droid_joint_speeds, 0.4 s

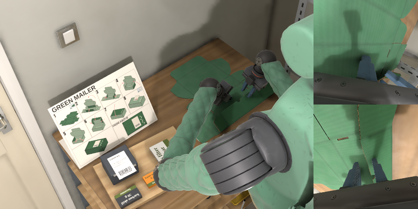R joints 4 8 7 100 24 -97 79, 666 -315 51, 15 27 -95, -97 -14 -19, 32. L joints 31 6 -59 74 50 -53 53, 708 -247 15, 11 -62 -78, 10 -77 63, 0. Torso joints 918. Base. Camera -336 613 1515, 60 -28 -75, -49 -87 -7

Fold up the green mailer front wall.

[0.01, 0.00, 0.00, -0.01, 0.00, 0.01, 0.00, 0.72, 0.00, 0.00, 0.00, -0.01, 0.00, 0.00, 0.00, 0.95, -0.001, 0.000, 0.000, 0.000]
